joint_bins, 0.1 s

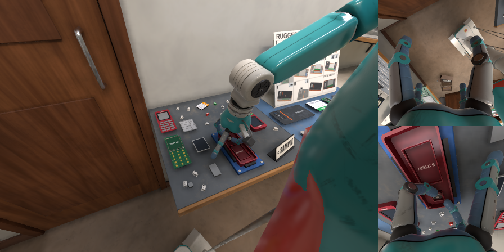R joints 19 72 -65 123 40 -66 59, 259 -368 820, 8 -7 -99, 99 11 7, 21, tips 0 -17 111, 93 0 111, 0 17 111, -94 0 111. L joints 85 54 -58 99 -81 104 -25, 452 199 1199, 0 0 -100, 0 -100 0, 126, tips 0 73 123, 73 0 123, 0 -73 123, -73 0 123. Torso joints 564. Base. Head -45 43. Camera 135 -59 1163, 52 -52 -68, -71 -71 0

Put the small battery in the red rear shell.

128 128 128 128 128 128 128 42 128 128 128 128 128 128 128 128 128 128 128 128 128 128 128 128 128 128 128 255 128 128 128 128 128 128 128 128 128 128 128 128 128 128 128 128 128 128
